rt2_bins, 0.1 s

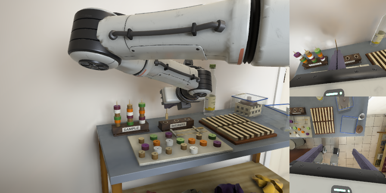R 422 -127 299, 0 0 -100, 0 -100 0, 128. L 579 290 106, 86 10 -50, 11 -99 -1, 2. Base. Camera -153 477 343, 96 -13 -26, -14 -99 -1

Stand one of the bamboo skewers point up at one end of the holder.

0 128 128 128 128 128 128 0 128 129 126 129 124 131 255 128 128 128
